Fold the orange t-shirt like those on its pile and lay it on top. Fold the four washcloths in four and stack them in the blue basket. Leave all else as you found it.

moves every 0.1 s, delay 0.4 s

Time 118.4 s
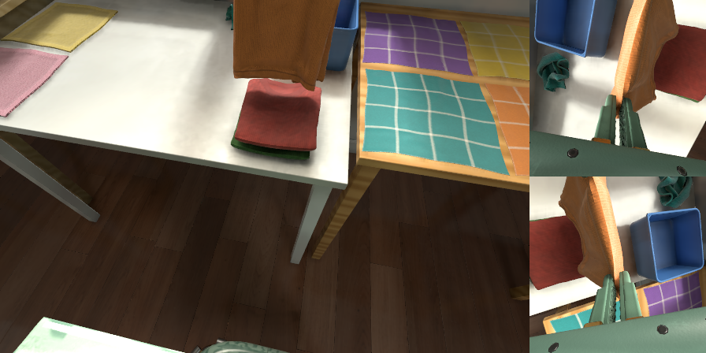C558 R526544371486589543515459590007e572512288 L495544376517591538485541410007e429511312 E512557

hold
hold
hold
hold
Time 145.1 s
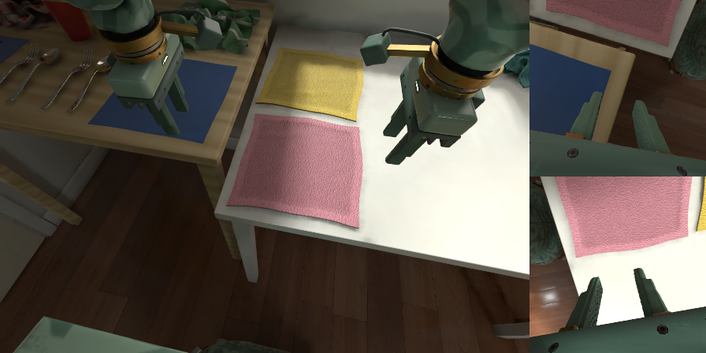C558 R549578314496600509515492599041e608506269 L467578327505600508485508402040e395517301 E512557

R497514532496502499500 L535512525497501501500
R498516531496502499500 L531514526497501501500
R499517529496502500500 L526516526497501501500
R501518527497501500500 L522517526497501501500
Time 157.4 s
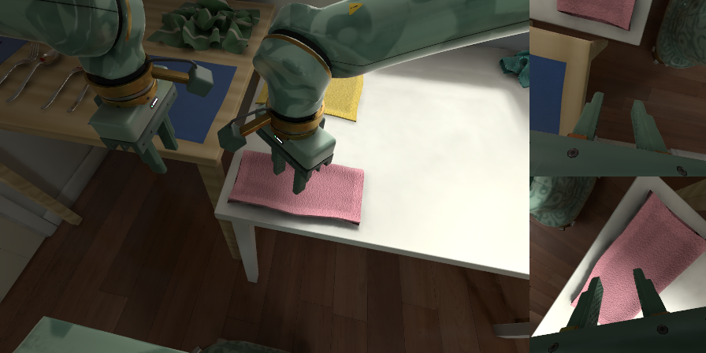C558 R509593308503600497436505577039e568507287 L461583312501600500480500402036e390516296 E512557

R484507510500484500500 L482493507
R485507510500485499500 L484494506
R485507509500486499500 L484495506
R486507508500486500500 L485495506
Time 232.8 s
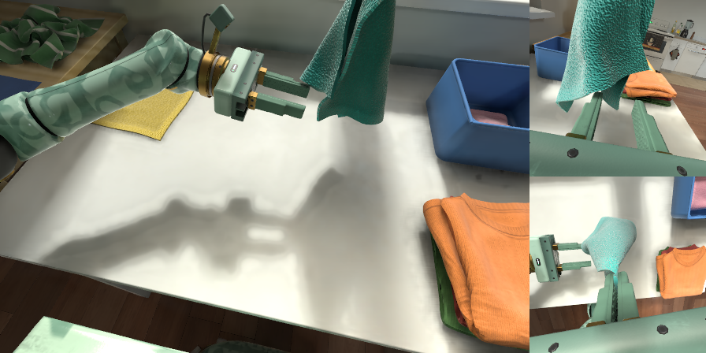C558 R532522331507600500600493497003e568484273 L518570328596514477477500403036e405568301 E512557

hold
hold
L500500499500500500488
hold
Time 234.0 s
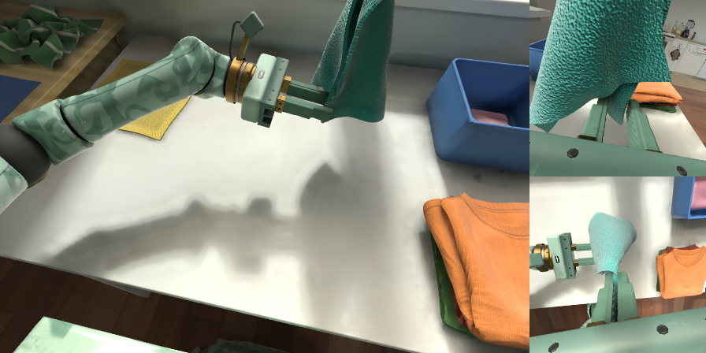C558 R532522331507600500600493497003e568484273 L527571327596514477477500403024e412572303 E512557

hold
hold
L500499500500500500494
L500499500500500500494
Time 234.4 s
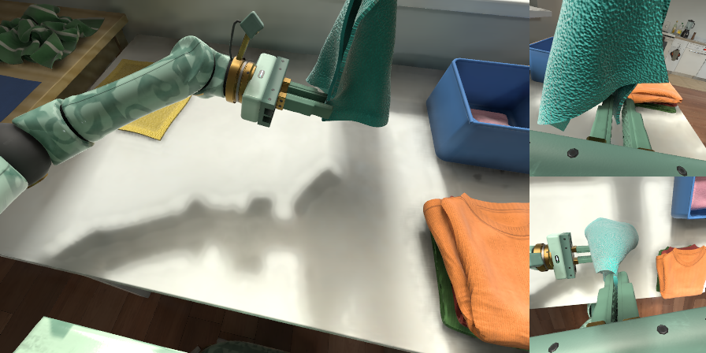C558 R532522331507600500600493497003e568484273 L527571327596514477477500403011e412572303 E512557

L500499499
hold
hold
hold
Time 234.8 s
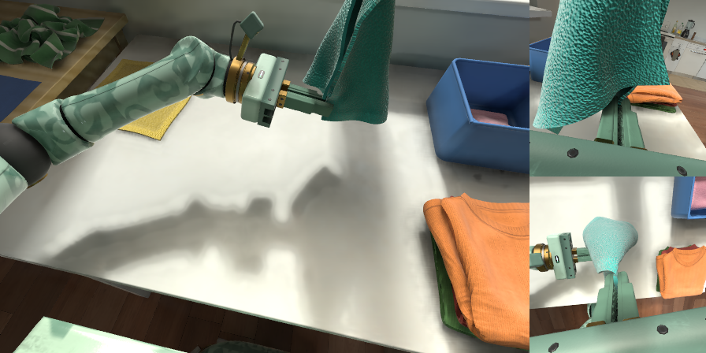C558 R532522331507600500600493497003e568484273 L527571327596514477477500403004e412572303 E512557

hold
hold
hold
hold
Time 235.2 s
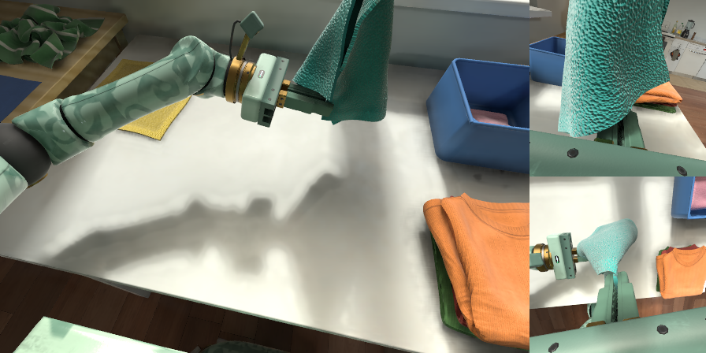C558 R532522331507600500600493497003e568484273 L527571327596514477477500403004e412572303 E512557

hold
hold
hold
hold
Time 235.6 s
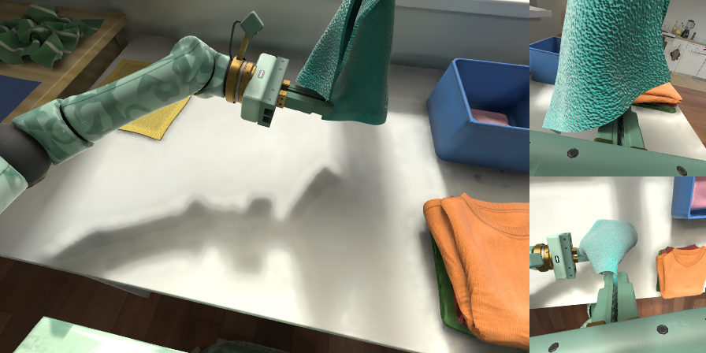C558 R532522331507600500600493497003e568484273 L527571327596514477477500403004e412572303 E512557

hold
hold
hold
hold
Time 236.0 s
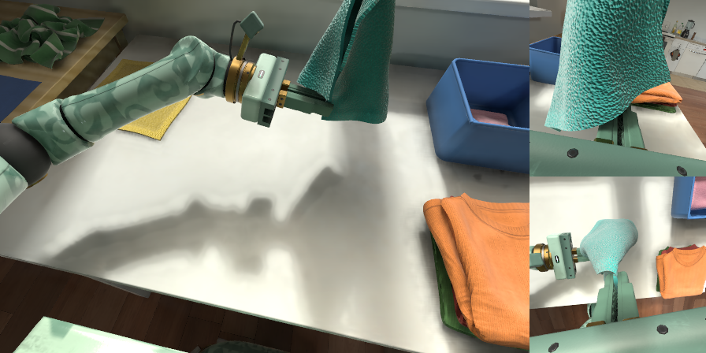C558 R532522331507600500600493497003e568484273 L527571327596514477477500403004e412572303 E512557

hold
hold
hold
hold
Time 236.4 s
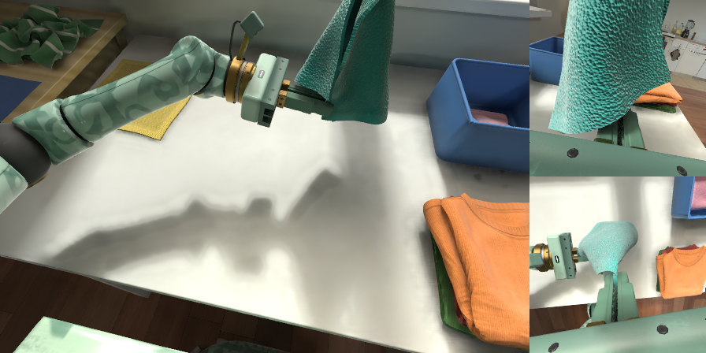C558 R532522331507600500600493497003e568484273 L527571327596514477477500403004e412572303 E512557

hold
hold
hold
hold
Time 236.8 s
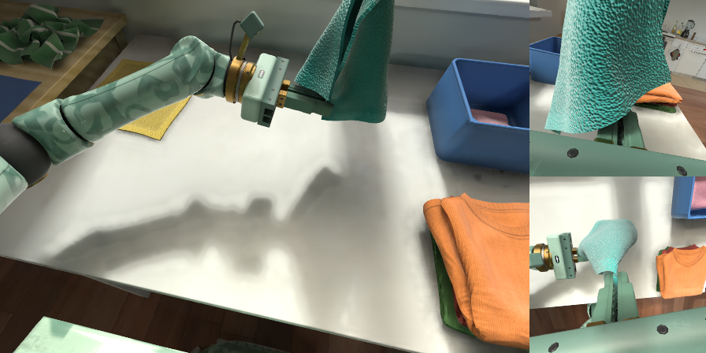C558 R532522331507600500600493497003e568484273 L527571327596514477477500403004e412572303 E512557

hold
hold
hold
hold
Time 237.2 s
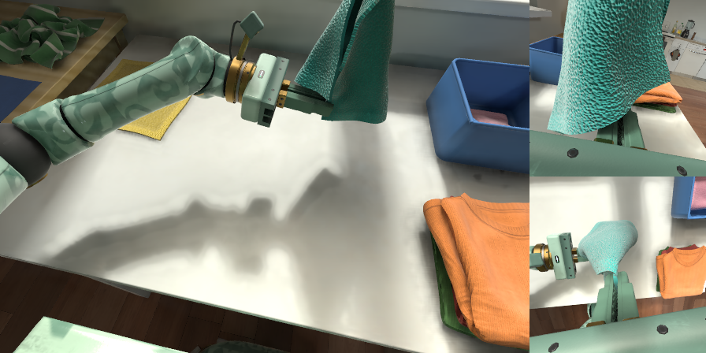C558 R532522331507600500600493497003e568484273 L527571327596514477477500403004e412572303 E512557

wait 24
R500499499500503501500 L500499498
R500499499500507501500 L500499497500499500500
R500499499500509501500 L499499496
R500500498500510501500 L499499495500499501500
R500500498500511501500 L499499495500498501500
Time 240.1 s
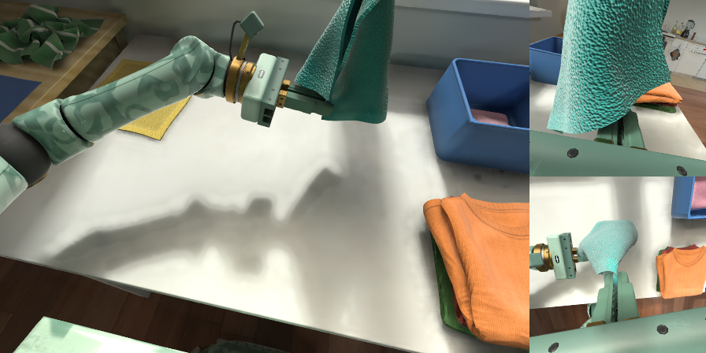C558 R532522331507600500600493497003e568484273 L527571327596514477477500403004e412572303 E512557

R500500499500512501500 L499499495501498501500
R500499499500513501500 L498499495
R500499498500513501500 L498499495500499501500
R501500497500514501500 L498499493500498501500
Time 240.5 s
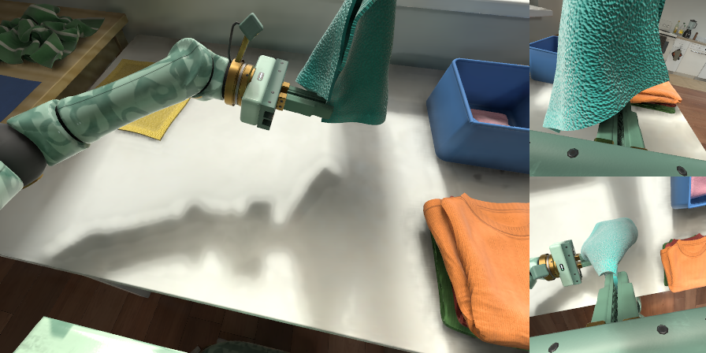C558 R533522330505600499598495483003e569485273 L527570325597515478478500402004e411571302 E512557

R501500497500514501500 L498498493500498501500
R500500497500515501500 L497498493500498501500
R500500497500515501500 L496498493500498501500
R500500497500516502500 L496498493500498501500
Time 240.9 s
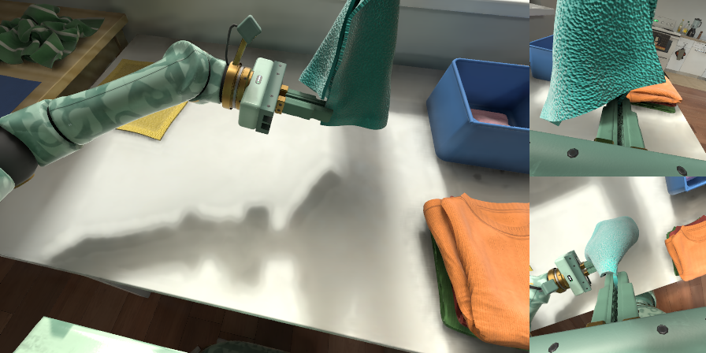C558 R533522330503600498594496465003e569485273 L526570323597516481481500402004e408570302 E512557

R500499497500516502500 L496498492500498501500
R500500496499517501500 L496498492501498501500
R500500495499517501500 L495498492501498501500
R500500495500518502500 L494497492500498501500
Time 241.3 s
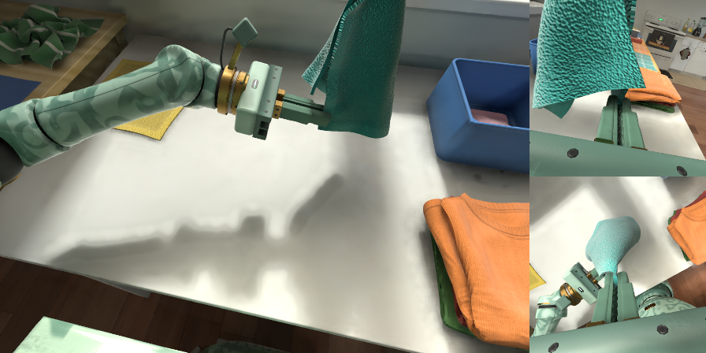C558 R533522329501600497584497445003e571485273 L525570320597517484484499401004e405569301 E512557

R500500495500518502500 L494497491500498501500
R500500495500518502500 L494497491500498501500
R499501495500518502500 L493497491500498502500e490487498
R499501493499517503500 L493497491501499504500e490481501
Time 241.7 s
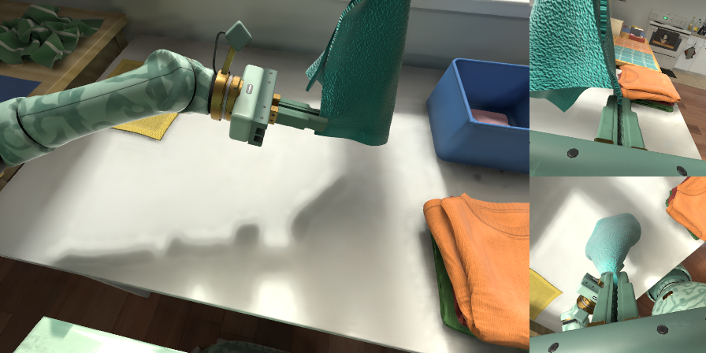C558 R533522328498600496567499426003e574486273 L523569317597519487487500401004e402566300 E512557

R500501492499516505500 L491497491501499507500
R500502489498515507500 L488497491501500510500
R499502485498513508500 L484495490502501512500
R498502481498513508500 L480494490502501513500
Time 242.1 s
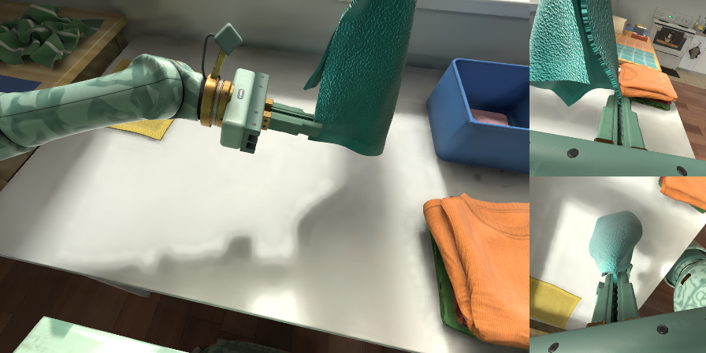C558 R533523326494600497545500411003e578487272 L520568313597521490490500401004e397563299 E512557

R498503479498512508500 L478494490501501513500
R498504478499512509500 L476494490501501514500
R498505477498513509500 L476493490501501514500
R499505476498513509500 L476492490502501513500
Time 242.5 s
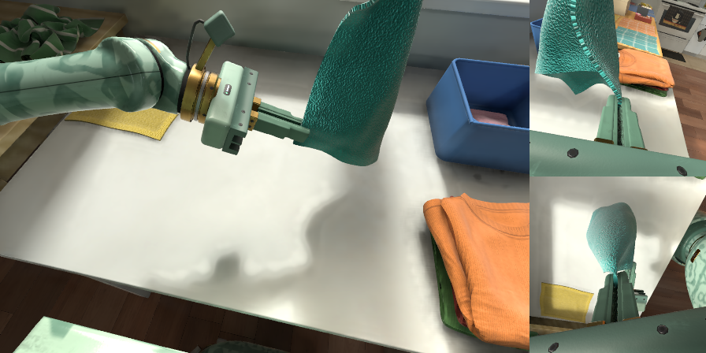C558 R532524321483599497526502403003e587489271 L514566309593535490489500401004e393552299 E512557

R498505477498512508500 L476491491502502513500
R498506479499511508500 L477491492501502514500
R498507480499509509500 L479490493502502515500
R499509481500507510500 L480488493502503516500
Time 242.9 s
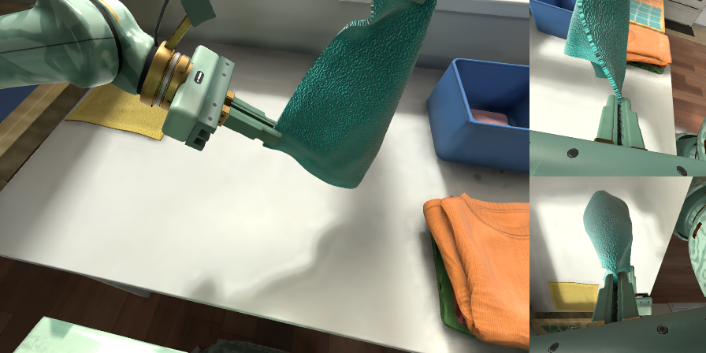C558 R531526312470596500507502400003e599494268 L504564306584553490489500401004e387542297 E512557

R499510481500506510500 L480485494502504517500
R498511482501505509500 L480484495503504517500e506472502
R498512482501505509500 L481484494503503517500
R499512484501505509500 L485485494502503516500
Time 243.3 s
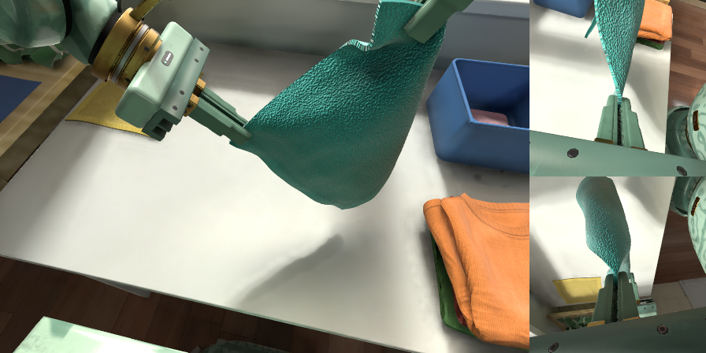C558 R531529303459591504492501400003e609501263 L495560303571570491487501401004e385534294 E512557

R499511485501505509500 L488486495502503516500
R499511487501503508500 L490487495502502516500
R498509488501501507500 L491488495503501515500
R498509490501500507500 L493489494503501514500
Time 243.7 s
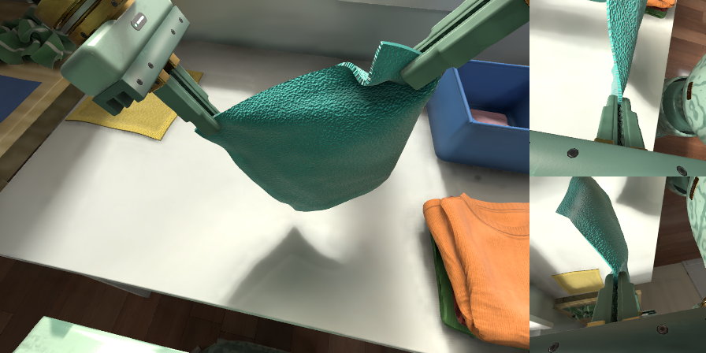C558 R530535295446583510483501402003e620511256 L486554300549587492482501402004e388521295 E512557

R498509491501500507500 L494490495503501513500
R499508492501500506500 L495490495502500513500
R499507492501500505500 L495491495502500512500
R499507493501500505500 L497492496502500511500
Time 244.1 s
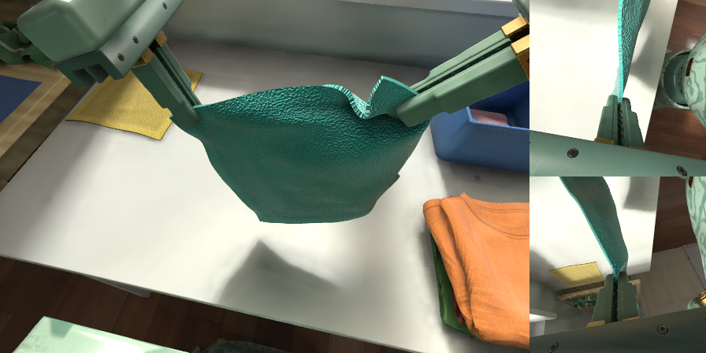C558 R529539291438578513480500402003e624516252 L482549299531595494481500402004e393513297 E512557

R499507494501500505500 L497493496502500510500
R499506495501500505500 L498493497502500509500
R499505495501500504500 L499494498502500508500e513481495
R499503497 L500496499
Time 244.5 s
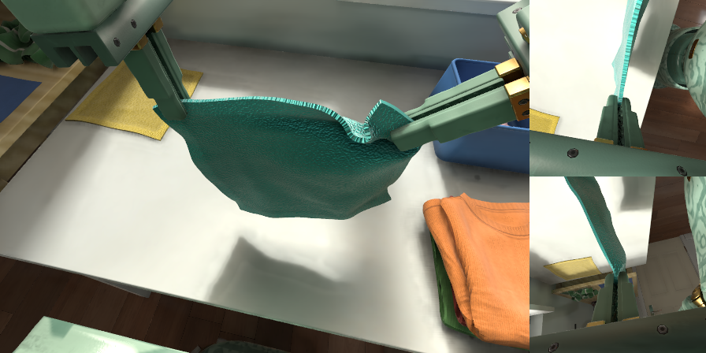C558 R529543287432572514480500402003e628521248 L480546297514599497480500402004e399503297 E512557

L500498500501500501500
hold
hold
hold
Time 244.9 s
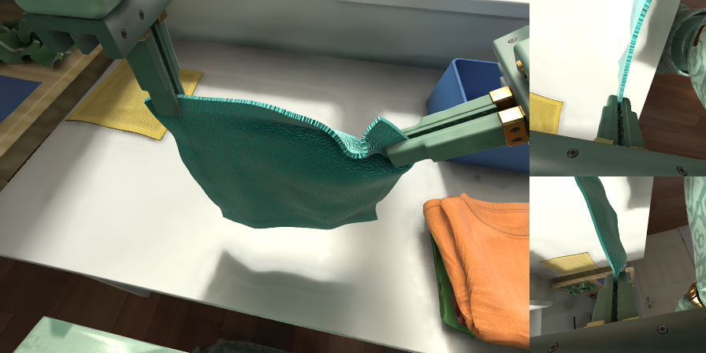C558 R528546286427567515480500402003e630525245 L479543296501600500481500402004e405495296 E512557

hold
L499500499
hold
hold
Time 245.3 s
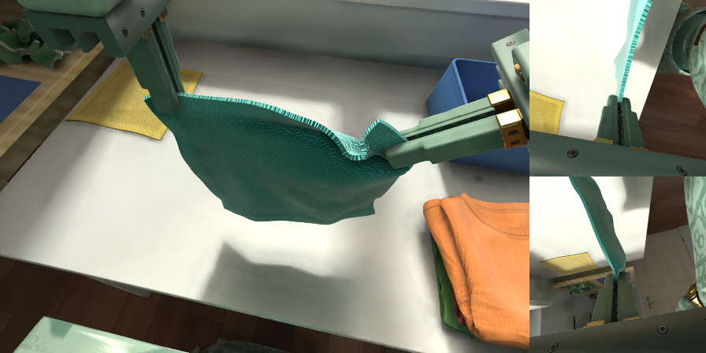C558 R528546285427567515480500402003e630526244 L479543296501600501480501402004e406494295 E512557

hold
hold
hold
hold
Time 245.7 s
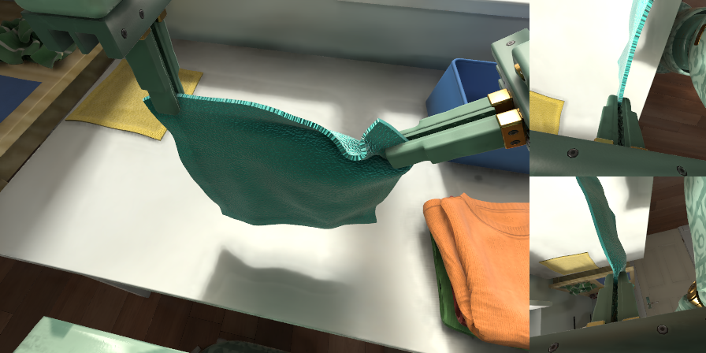C558 R528546286427567515480500402003e630526244 L479543296501600501480501402004e406494295 E512557

hold
hold
hold
hold
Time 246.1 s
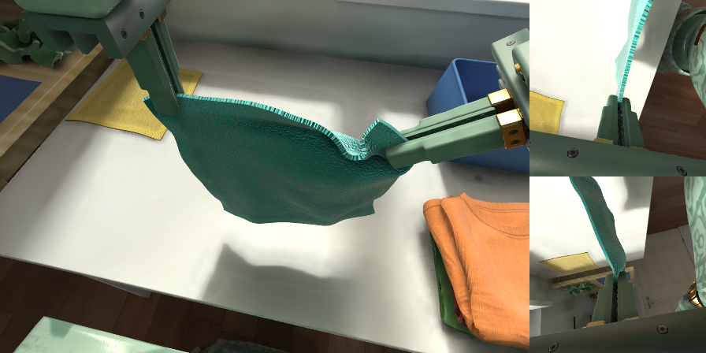C558 R528546286427567515480500402003e630526244 L479543296501600501480501402004e406494295 E512557

hold
hold
hold
hold
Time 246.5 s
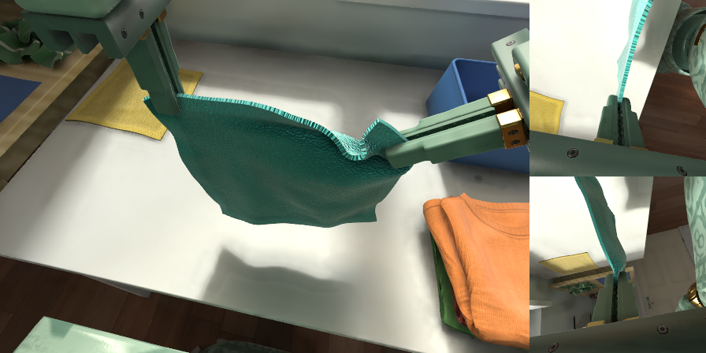C558 R528546286427567515480500402003e630526244 L479543296501600501480501402004e406494295 E512557

hold
hold
hold
hold
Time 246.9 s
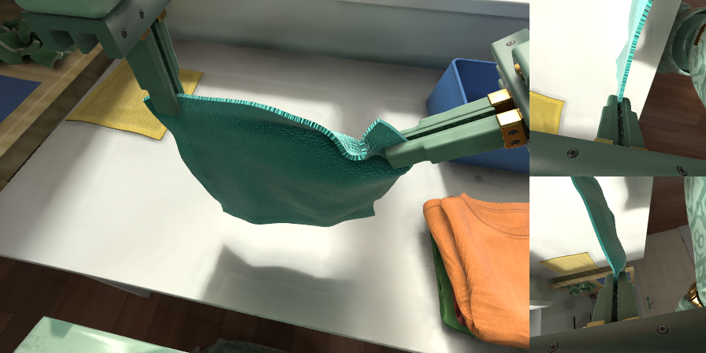C558 R528546286427567515480500402003e630526244 L479543296501600501480501402004e406494295 E512557

hold
hold
hold
hold
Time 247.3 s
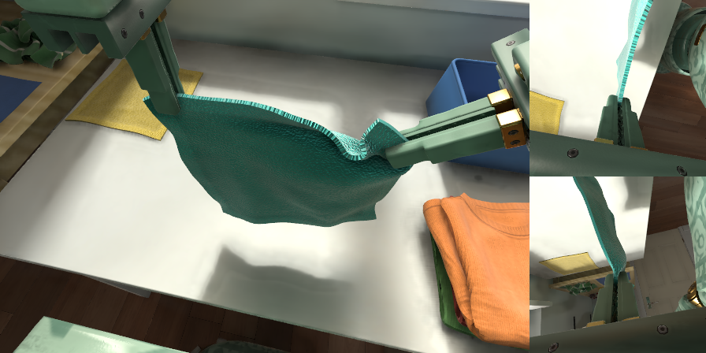C558 R528546286427567515480500402003e630526244 L479543296501600501480501402004e406494295 E512557

hold
hold
hold
R501507502 L500507500499500501500
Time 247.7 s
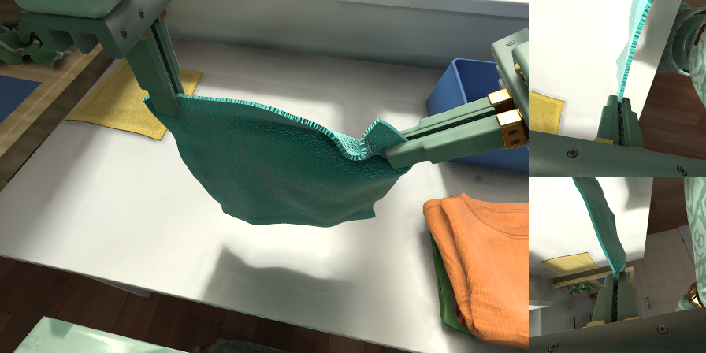C558 R528546286427567515480500402003e630526244 L479543296501600501480501402004e406494295 E512557

R501515504 L501515502
R502519507 L502520506500500501500
R502520510 L502520510
R503519514500500499500e499504504 L502519514
R504518518500500498500 L503518519
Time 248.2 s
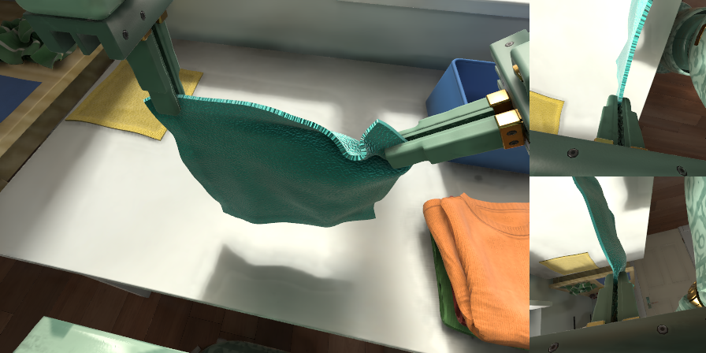C558 R528547286427567515480500402003e630526245 L479544296501600500481500402004e406494296 E512557

R505516526500501497500 L505517525
R507515531500501497500 L506516531
R507517534499500497500 L506517534
R507518533499500497500 L506518534
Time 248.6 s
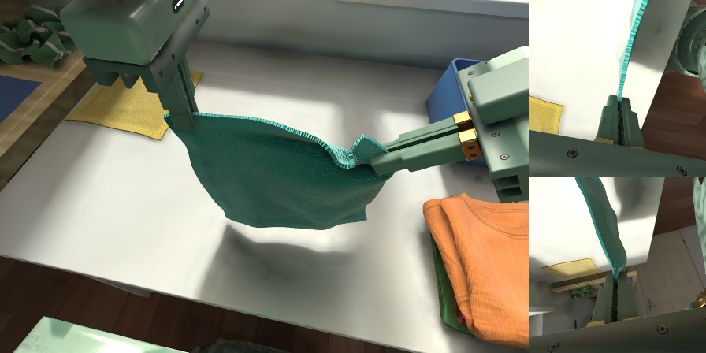C558 R529556290427567514481500402003e630529246 L480553300500600500481500402004e407499300 E512557

R507520532500501497500 L506520532
R507522531500501497500 L506522531
R506523530500500497500 L506523530
R506524530500500497500 L505524530
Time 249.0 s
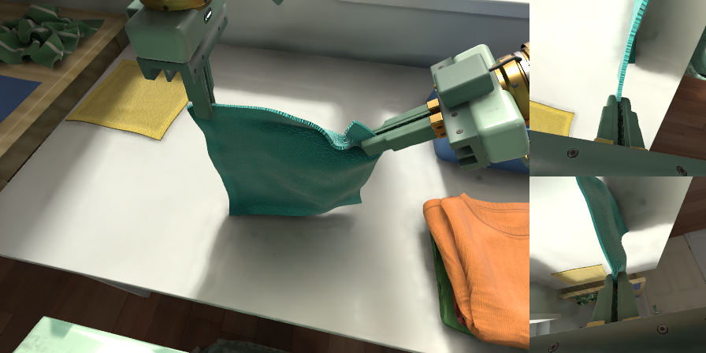C558 R532563303430570514481500402003e627531252 L483560313500600499480499402004e410506305 E512557

R506523528500501497500 L505522529
R506521527500501496500 L505521527
R506520526 L505520526
R505518524500500497500 L504518525
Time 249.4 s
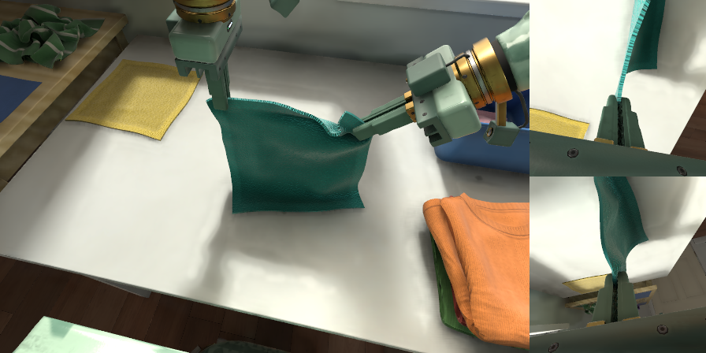C558 R535574318433573513481499402003e622536261 L486571328500600499480499402004e416516311 E512557

R504517522500500497500 L504517523
R504515519500501497500 L504515520
R504513516500501497500 L504513517
R503511514 L503510514
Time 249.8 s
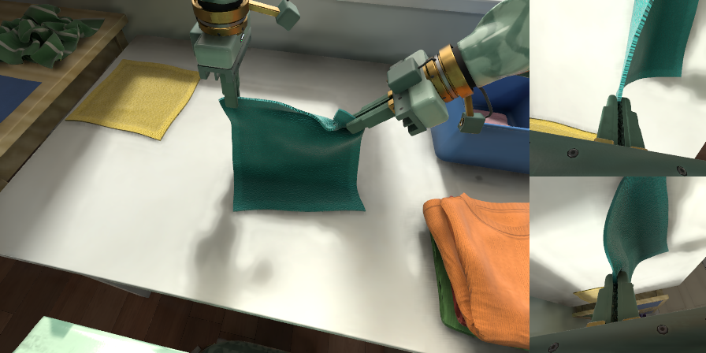C558 R537582329436576512480500402003e618538266 L488579338500600499480500402004e419522313 E512557

R502506508 L501506508
R501502503 L500502502500500500500
hold
R500499499
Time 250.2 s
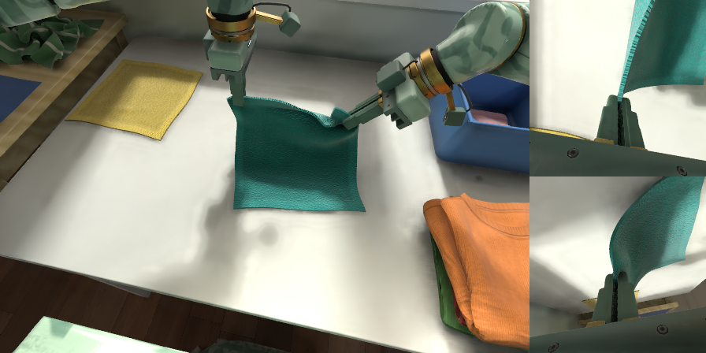C558 R539589337439578512480500402003e613540271 L490586347500600500480500402004e424528315 E512557

hold
hold
R501498495502500497500 L500499494503499500500
R501497490504499495500e506489495 L501499487507498499500
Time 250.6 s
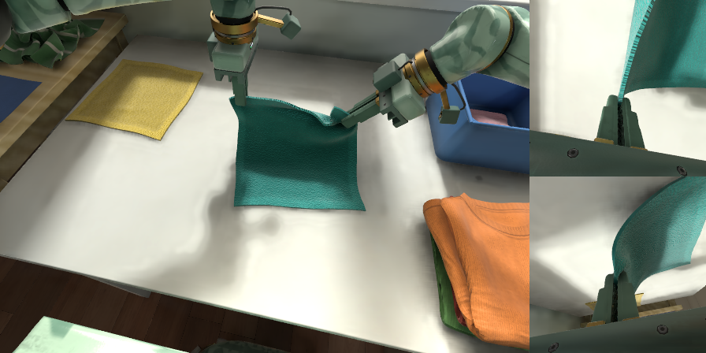C558 R539591340439579512480500402003e611541272 L490588349500600500480500402004e425529316 E512557

R502496487505498493500 L501499482509498499500
R502497485506498492500 L501499479511498499500
R503498484507498491500 L501500478512497498500
R503498482508498491500 L501500476513497498500
R503499481508498490500 L501501474513497498500
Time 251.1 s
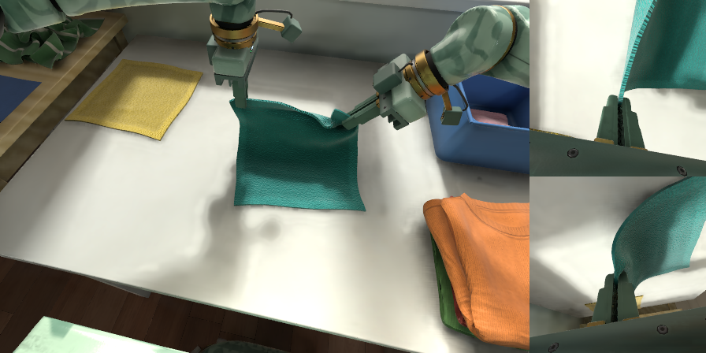C558 R539590338442580514481503402003e613539271 L490588347501600504482505402004e423528315 E512557

R503501480508498490500 L502503473513497498500
R504505480508498490500 L502506472513497499500
R504509479508499491500 L502508472513497499500
R504511480508499491500 L502512472513497499500
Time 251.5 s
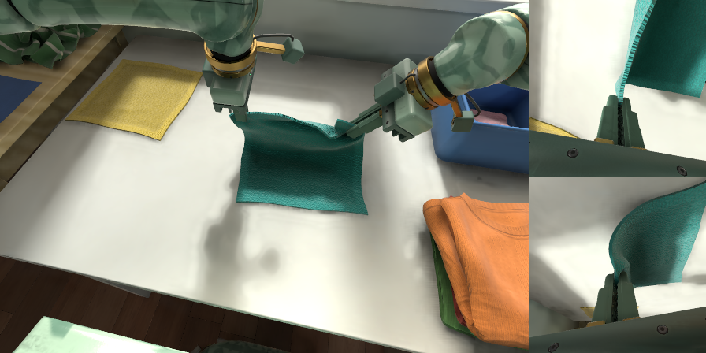C558 R541590331452585521485515402003e616534268 L491588338503598522486522403004e418527313 E512557

R503512481508499491500 L502514474513497499500
R502515483507500492500 L502515477512497499500
R502517485506500493500 L502517479510497500500
R502518487505500494500e499506502 L501520481508498500500
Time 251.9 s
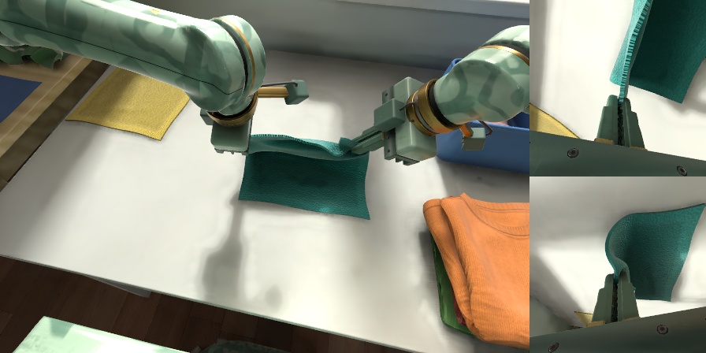C558 R542592323464588531490529405003e619531264 L492591326504591540491541409004e419525314 E512557

R502519489505500495500e501508501 L501520484507498500500
R501518491505500496500e500510501 L500519488507498500500
R501516492504500497500e500513500 L501517490506499500500
R501509495 L501510494
